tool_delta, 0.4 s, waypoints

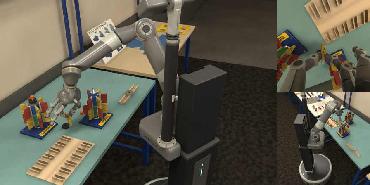R -379 839 1190, -22 97 10, -80 -12 -59, 3, tips 0 -16 175, 30 98 174, 0 11 177, -30 97 175. Base. Camera 986, 0 51 86, 100 1 0

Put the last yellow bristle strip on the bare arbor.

R470468459513493557497t500520491i500496502m500470484r500497501
